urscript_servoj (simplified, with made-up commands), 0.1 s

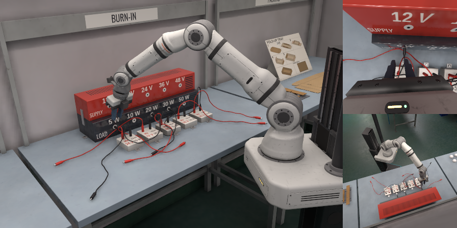R joints 28 45 79 -16 36 32, 676 -369 127, 24 -31 -92, -76 -65 2, 23. Torso joints 484. Base. Camera 547 1020 708, -8 -92 -39, -99 10 -4
servoj([0.4899, 0.7909, 1.3744, -0.2754, 0.6270, 0.5601])
rq_move(201)
set_torso([0.484])
set_base([0.000, 0.000, 0.0000])

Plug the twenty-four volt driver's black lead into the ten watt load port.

servoj([0.4314, 0.7299, 1.4196, -0.1718, 0.6805, 0.2593])
